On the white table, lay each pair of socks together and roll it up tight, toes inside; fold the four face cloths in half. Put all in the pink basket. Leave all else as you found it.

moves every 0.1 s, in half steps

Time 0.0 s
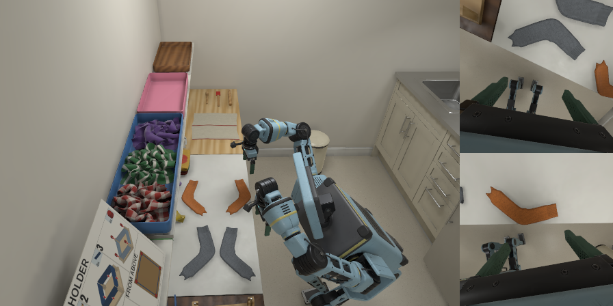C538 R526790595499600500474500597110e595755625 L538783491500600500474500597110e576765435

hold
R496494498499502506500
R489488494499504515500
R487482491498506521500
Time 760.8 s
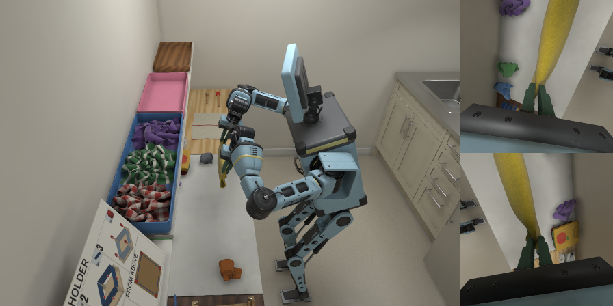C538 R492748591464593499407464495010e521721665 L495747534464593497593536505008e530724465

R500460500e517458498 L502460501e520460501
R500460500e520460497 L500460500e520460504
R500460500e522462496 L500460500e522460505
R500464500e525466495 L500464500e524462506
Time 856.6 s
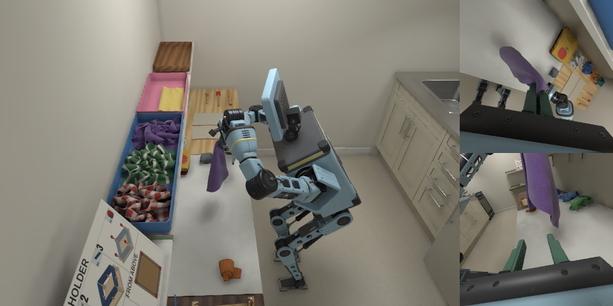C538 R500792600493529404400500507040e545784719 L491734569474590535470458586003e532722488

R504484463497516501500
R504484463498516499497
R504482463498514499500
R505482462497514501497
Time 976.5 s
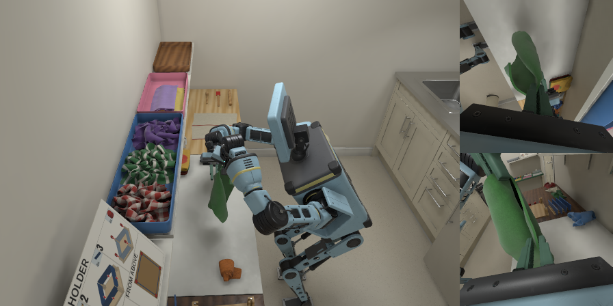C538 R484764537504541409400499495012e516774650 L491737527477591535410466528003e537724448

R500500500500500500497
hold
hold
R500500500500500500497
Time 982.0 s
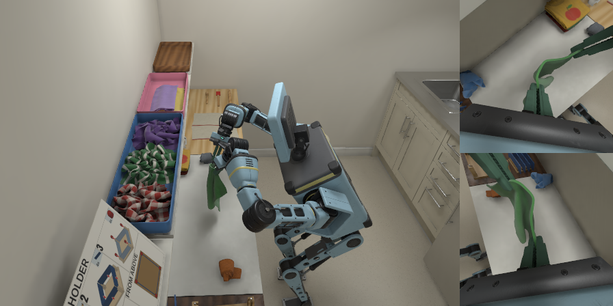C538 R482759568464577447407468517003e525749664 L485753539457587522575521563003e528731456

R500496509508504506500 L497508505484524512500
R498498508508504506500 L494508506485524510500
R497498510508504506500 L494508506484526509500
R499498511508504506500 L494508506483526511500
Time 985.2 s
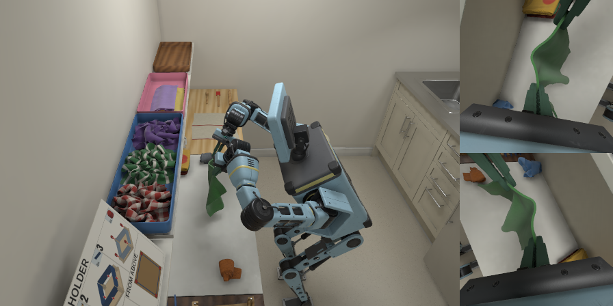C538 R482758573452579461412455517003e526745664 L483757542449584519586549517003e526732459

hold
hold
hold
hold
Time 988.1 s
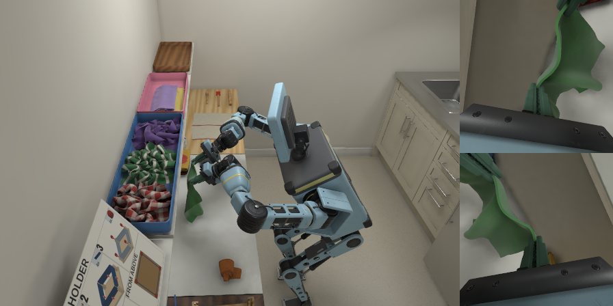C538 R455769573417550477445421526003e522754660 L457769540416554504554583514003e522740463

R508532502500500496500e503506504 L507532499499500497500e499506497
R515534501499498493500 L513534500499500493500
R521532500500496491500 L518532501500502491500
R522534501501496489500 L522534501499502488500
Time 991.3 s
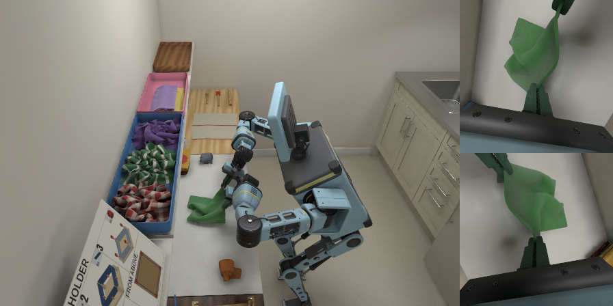C538 R493812575450582474414450510003e527766667 L494811541446584509584553511003e520757459

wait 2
R508504502501500498500 L507504499499500497500
R514508503503500495500 L514510499498500495500
R521514502504498493500e498496499 L522516498499500493500e499500502
R526518503505498491500 L527518496498500492500
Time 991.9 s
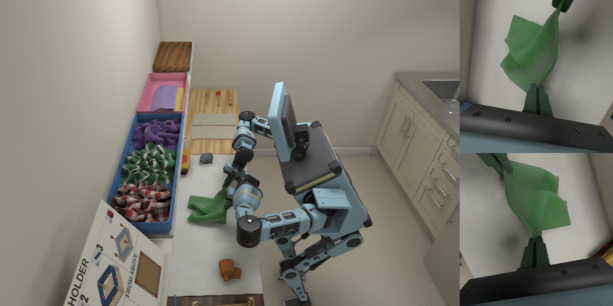C538 R496813576452584475412453509003e527766667 L497813541449586509586550511003e520757460

R528520506505498491500 L529518497498500492500
R528520506504498488500 L529520497498502490500
R527522505504498488500 L528522499497502489500
R526522503505496491500 L526522498496500491500
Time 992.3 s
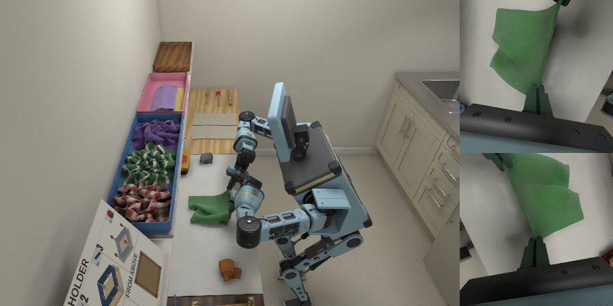C538 R501818577459588477409459506003e527767667 L503818541455589508589544509003e520759460

R526522503505496491500 L526522498496500491500
R526524503503498490500 L525524500497500489500
R524526502503498490500 L525524500497502489500
R522524501503498490500 L522524501496502491500
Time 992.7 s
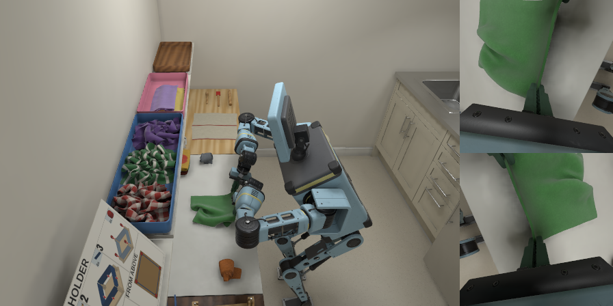C538 R507823578465591479406465503003e526769667 L509823541462592506592538508003e519762462

R518518501503498490500 L518520501498500492500
R513512500504500493500 L513514500499500493500
R507506499
hold
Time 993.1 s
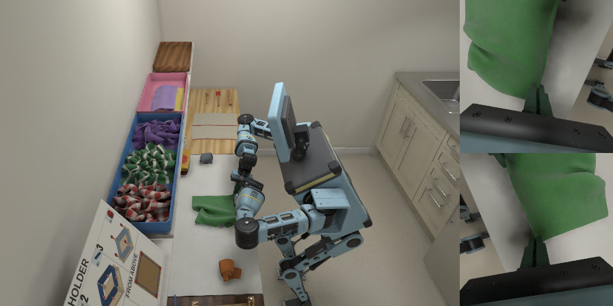C538 R510826578470593481405470502003e526770666 L512826541466594505594534507003e519764462

hold
R499500502 L500500500
hold
L498494499499500497500
L494488499498500492500
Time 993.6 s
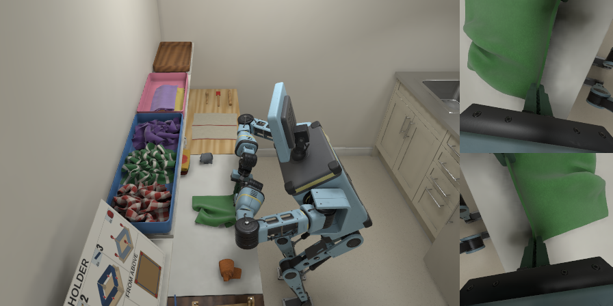C538 R510826578470593481405469502003e526770666 L511825541467594505594532507003e519763462

L489482499495500488500
L487480500494500486500
L485476499495500484500
L485476499495500484500
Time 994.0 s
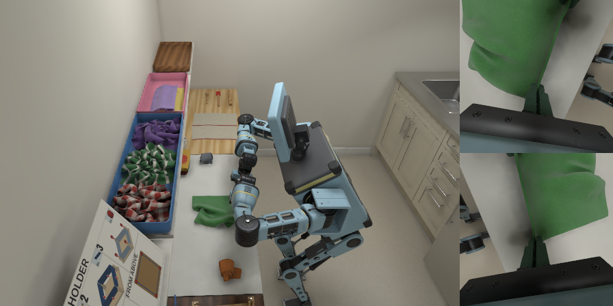C538 R510826578470593481405469502003e526770666 L508820541478598501597522506003e519761463

L483478498494498486500
L482480499492494485500e496480516
L482478499494490486500
L482478499494488486500
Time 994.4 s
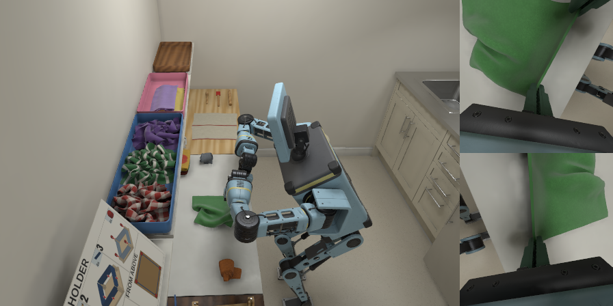C538 R510826577470593480405469502003e526771666 L505816541490599497599510510003e518757465

L481478501492488485500
L481478501492488485500
L481478501493486487500
L480480499493486487500
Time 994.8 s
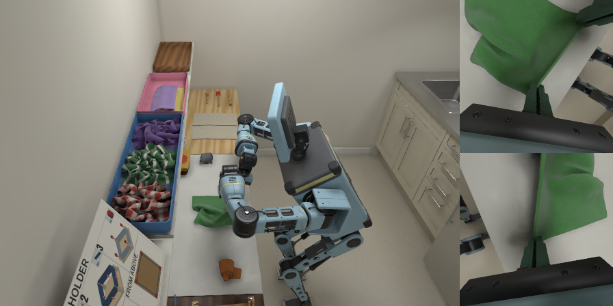C538 R510825577469593480405469502003e526770666 L502811542502600493598499518003e517756470

L483482498494490490500
L488486496495492493500
hold
L495496493
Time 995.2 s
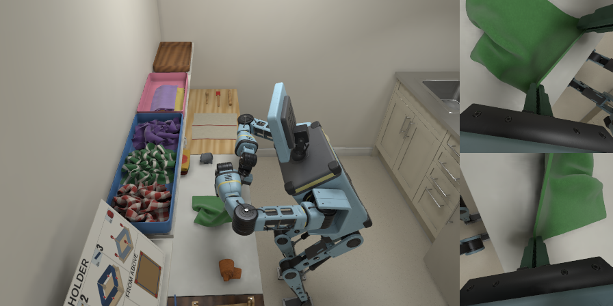C538 R509825577469593479405469502003e526770666 L500809542508599491597494522003e517756473

hold
hold
hold
R503506511505500496500 L497504496497500505500
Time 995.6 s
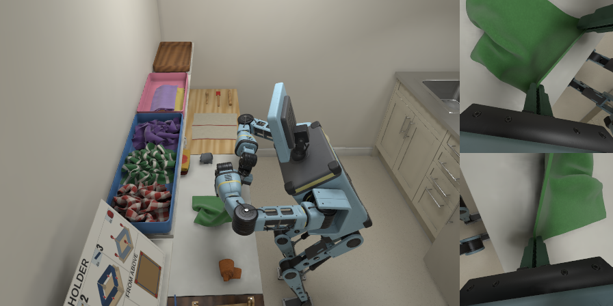C538 R509825577469593479405469502003e526770666 L500810542508599491597494522003e517755473

R502508517506498494500e505490507 L497512501498502508500
R500508525506498492500 L500520504499504511500
R500508530506500492500 L503526506500506513500
R501508532506500492500 L502528508501506514500
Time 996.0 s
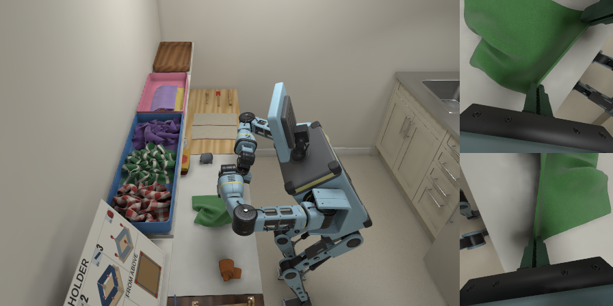C538 R509826581473595482404473500003e528769668 L501814545500600492598502518003e516757473

R501506532507500495500 L503526511501506514500
R499506531506500497500 L503526511501506514500
R499506531505500496500 L505526512500506516500
R499504531505500496500 L507524513500506516500
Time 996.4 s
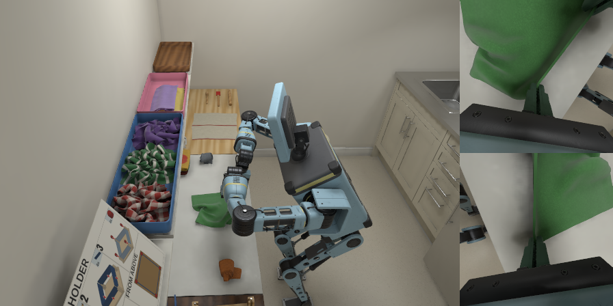C538 R509827587476596484403475499003e531768672 L502820549489599495598511513003e516759475

R499504531506500497500 L508522515502506517500
R499504531506500497500 L509522516502506517500
R502504530 L509520516500504516500e498498517
R502502530504500497500 L508516518500504513500
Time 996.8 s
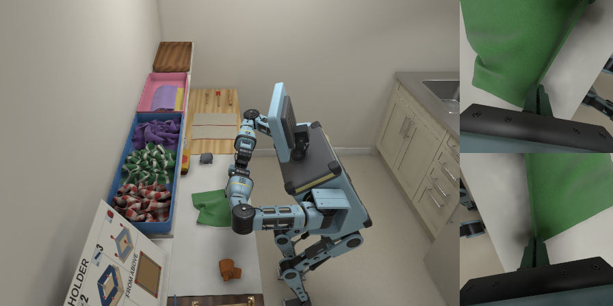C538 R508827592477596486403477498003e535768676 L504824553478598497597522510003e516760478

R499502531505500496500 L507514522501504512500
R497502530 L507514524502504510500
R500502530505500498500 L507512524502502508500
R500502530505500498500 L508510527502502508500
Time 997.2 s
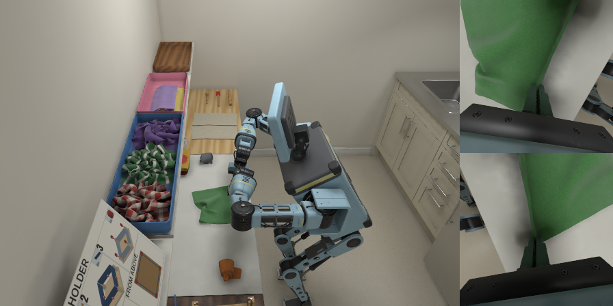C538 R508828598479597488402479497003e538768679 L506826559472596500596528508003e515761483

R499502527504500497500 L508508527503502506500
R499502522 L507508522502502505500
R499502515 L505506516502502505500
R500500509501500498500
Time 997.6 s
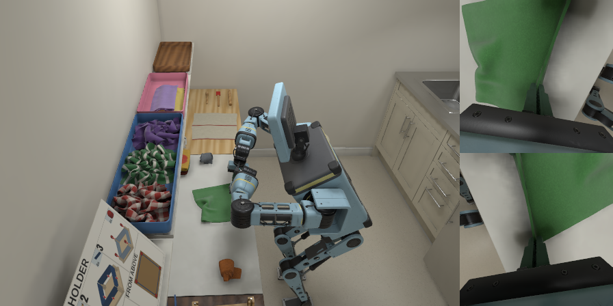C538 R508828602480597489402480497003e542767682 L507827564468595502595532506003e515763487

hold
hold
hold
R500500500502500501511 L500500500500500500511
hold
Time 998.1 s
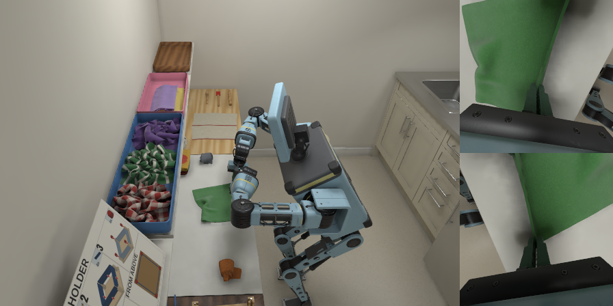C538 R508828602480598490402480497011e542767682 L507828564468595502595532506004e515763487

R500500500500500500500
hold
hold
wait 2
R500496500500500500507 L506494501501500498511
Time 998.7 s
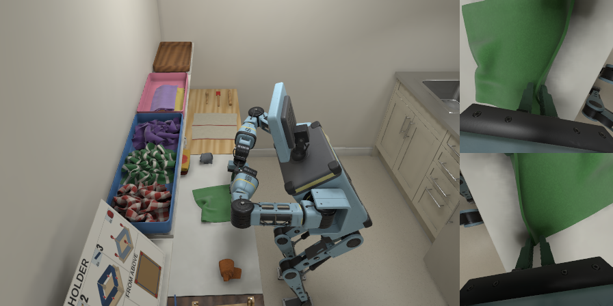C538 R508828602480598490402480497014e542767682 L507828564468595502595532506014e515763487

R502490501500500500515 L513486498503500499517
R504484505502500501500 L514476491502500496500
R503480506e504482505 L513470484501502494505
R502478508504500497500 L511470479500502491500
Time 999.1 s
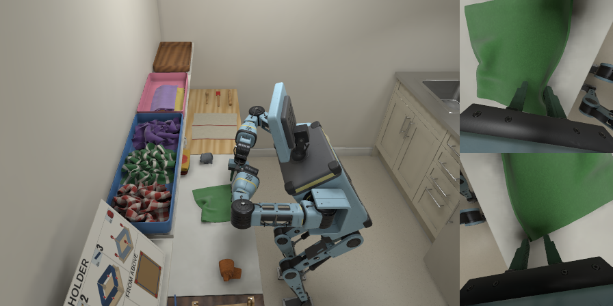C538 R508826603480597490402479497029e542765682 L509824563470595503595530507034e515761484

R503476511504500497505 L509472475500500491500e503478470
R502478513504500497500 L503476472502500492500e504482471
R501478512504500497500 L500480470502500492503
R497478510506500497500 L495484468503500495500
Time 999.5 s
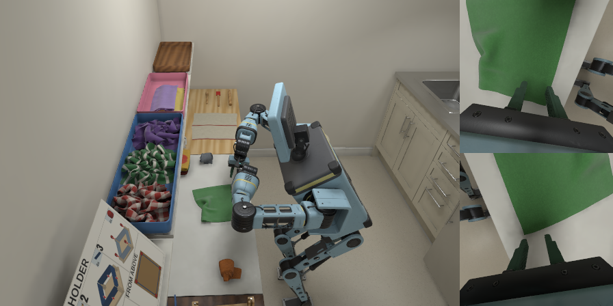C538 R509820606482598493402481496034e543763683 L511818556477597505597523506037e516758477

R494480508505500496503 L489488465503502495500
R488484505503500495500 L489492462504502493500
R484486500503500495500 L489492462504500493500
R480488499503500495500 L486492463503500495500
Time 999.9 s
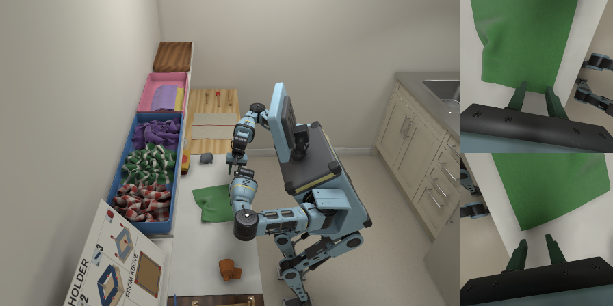C538 R507816607485599496401485496037e541761682 L509815548481598508598519506037e518758467

R479490498503500495500 L486494463503500495500
R477490497501500494500 L488494464506500494500
R477490497501500494503 L488492464506500494503
R477490497503500495500 L487492461504500493500
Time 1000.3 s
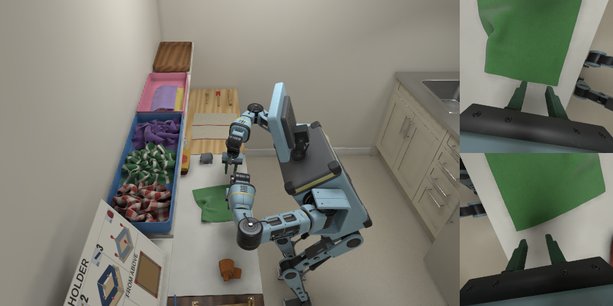C538 R502814606490599498401490496038e538760679 L506814540485598511599514507040e521759457

R480490496503500495500 L488494464503500495500
R483492498502500496500 L490494472502500496500
R488496498502500496500 L493496480502500496500
R494498499 L497498489
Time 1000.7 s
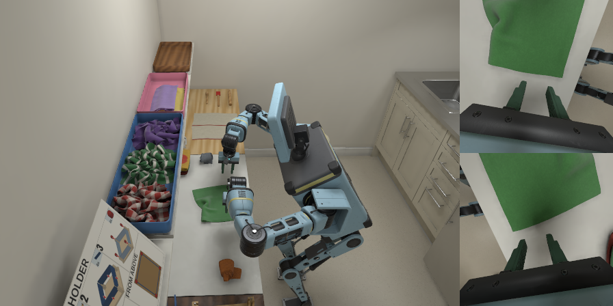C538 R498812605493600500400493496040e535759676 L504812534489598513599511507040e524759450

hold
hold
hold
R493504496500498500500 L492504502498500499500
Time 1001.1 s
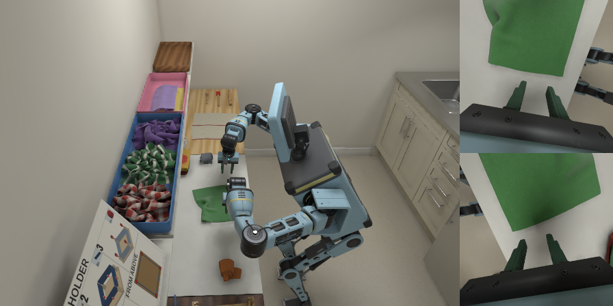C538 R498812605493600500400493496040e534759676 L503812533489598513599510507040e524760450

R484508491499494497500 L483508507496500498500e493494512
R475512487499492497500 L475512509496500495500
R470514484499492497500 L469512511494500494500
R469516481500492496500 L469516511492500494500
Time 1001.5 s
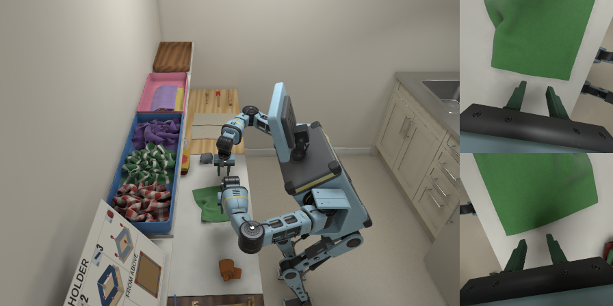C538 R492815602496600499401496490040e531760672 L498815535493599509600507506040e522759454

R469516481500492496500 L469516511491500495500
R473520483501492498500 L469518511493500496500
R475522484501492498503 L472520510496500495503
R478526486501492498500e481504476 L475524509496498495500
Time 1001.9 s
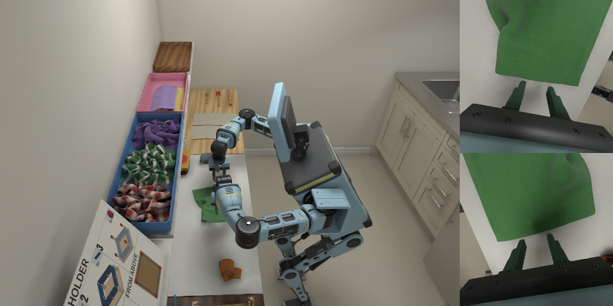C538 R486819598498600500401499484043e526762667 L491819537497600505600503506043e519761461

R480530487 L477528508495498497500
R482532488498496499500 L480532507495498497500
R483534489498496499500 L483532507495498497500
R487526491500496500500 L486524506
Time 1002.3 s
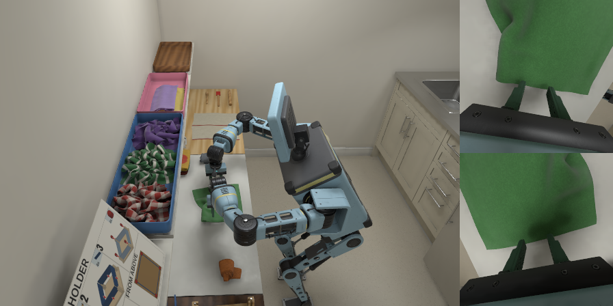C538 R482826596499600500402499480043e523764663 L487826539500600500600500508043e518764467

R492518494500496500503 L489516503498500499500
R496508495 L495508502
R498502499500500500500
hold
hold
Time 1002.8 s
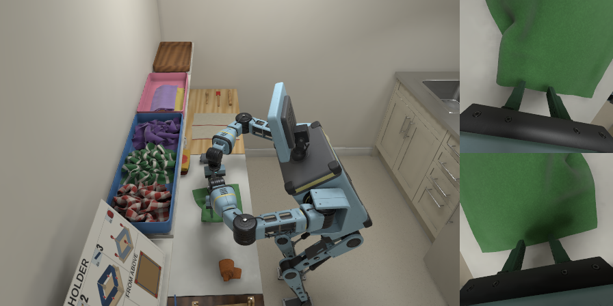C538 R481828595500600500402500479046e522766661 L486827539500600500600500508043e517766469

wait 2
R502506501500500500497 L500506500
R501512503 L502512501500500500497
R501518503 L502518501
R501520503500502500500 L502520501500498500500
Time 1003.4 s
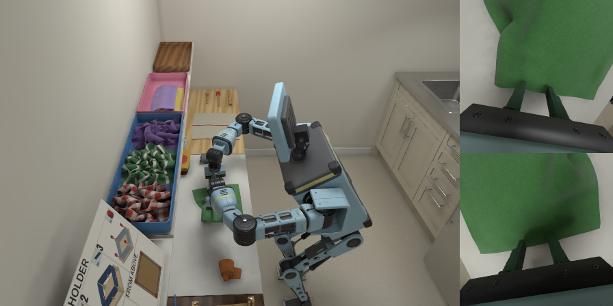C538 R482830595500600500402500479043e522767662 L486829539500600500600500508040e517767469

R504518502 L503518499
R502512501 L502512501
L500506500
R500502500
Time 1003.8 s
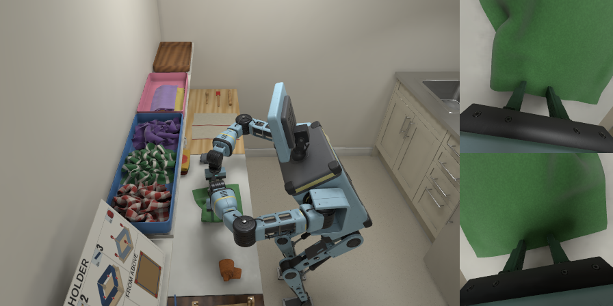C538 R482833596500600500402500480043e522768662 L487832539500600500600500509040e517769469

R500500500501500498497
hold
R500500500
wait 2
R500502500 L500502500
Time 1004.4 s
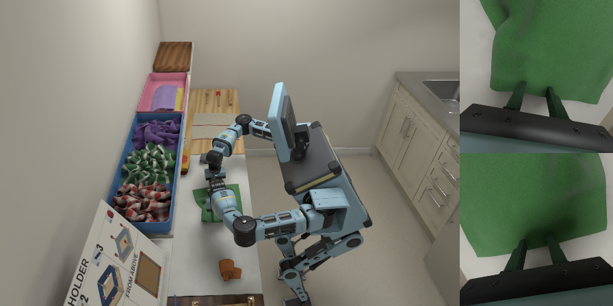C538 R482833596500600500402500480040e522768661 L487832539500600500600500509040e517769469

R500504500500500500503 L500504500
R500506500 L500506500
R500506500500500500497 L500506500
R500508500 L500506500
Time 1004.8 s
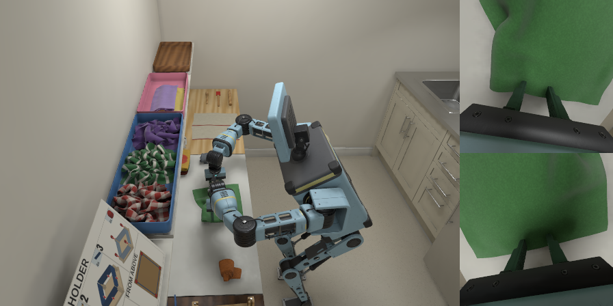C538 R482834596500600500402500480040e522768661 L487833539500600500600500509040e517769469

hold
R500506500500500500496 L500506500500500500496
hold
L500506500498500499497
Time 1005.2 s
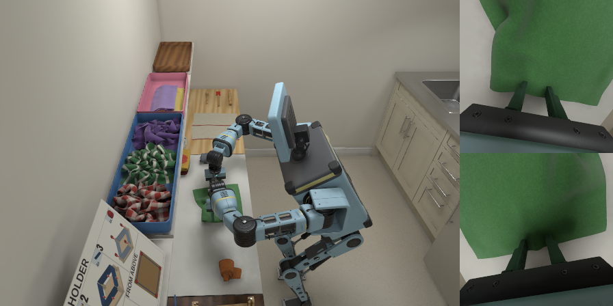C538 R482834595500600500402500480037e522769661 L487833539499600500600501509034e517769469

hold
R501506503501500498496 L500506500500500500496
hold
R500506500500500500497
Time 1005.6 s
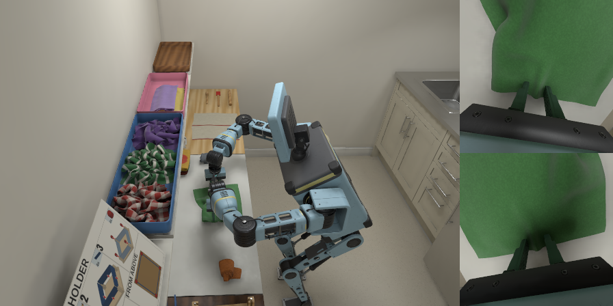C538 R482834596500600500402500480030e522769661 L487833539499600500600501509030e517769469

hold
R502506501500500500496 L500506500501500498496
hold
L501506498500500500497
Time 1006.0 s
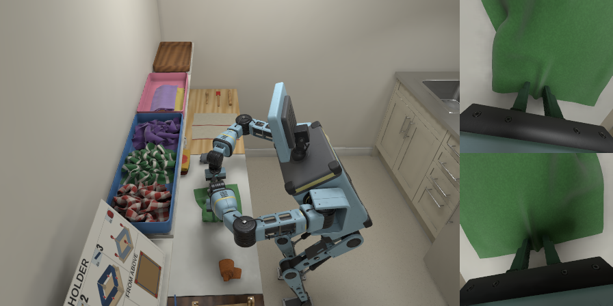C538 R482834596499600500402499480026e522769662 L487833539500600500600500509024e517769469

L501506498498500499490
R499506502501500498496 L500506500498500499497
hold
hold
hold
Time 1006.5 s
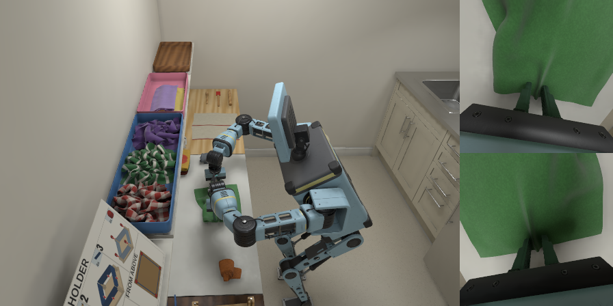C538 R482834596500600500402500480022e522769661 L487833539500600500600500509020e517769469

R500506500500500500496 L500504500500500500496
hold
R501506503500500500497 L500506500
hold
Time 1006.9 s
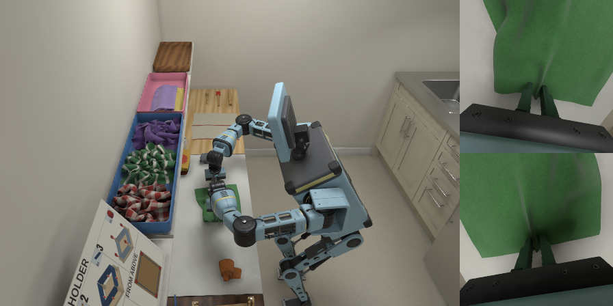C538 R482834596499600500402499480016e522769662 L487833539500600500600500509017e517769469

R500506500501500498496 L500506500500500500496
hold
L501506498501500498497
hold
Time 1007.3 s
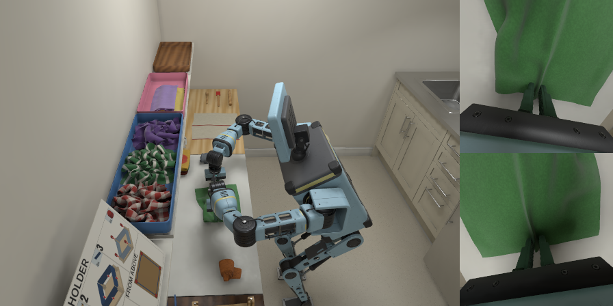C538 R482834596500600500402500480013e522769661 L487833539500600500600500509011e517769469

R500506500500500500497 L498506499500500500497
R502506501500500500497
R501506503500500500497
hold
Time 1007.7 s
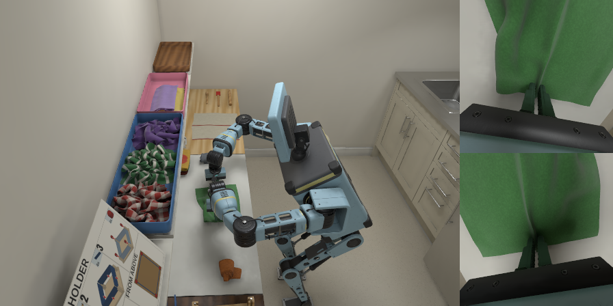C538 R482834596500600500402500480007e522769662 L487833539500600500600500509008e517769469

hold
hold
R497506501500500500497 L500506500498500499497
hold
hold
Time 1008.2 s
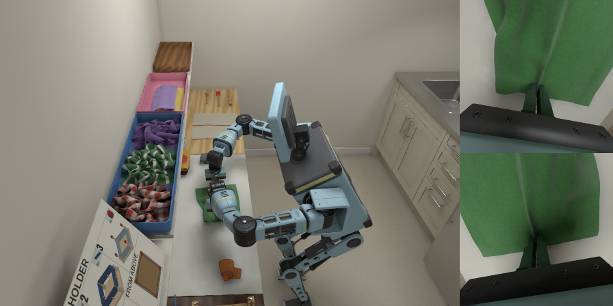C538 R482834596500600500402500480005e522769662 L487833539500600500600500509005e517769469

R500506500
hold
R500506500501500498507 L498506499500500500507
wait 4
R500498500 L498498499
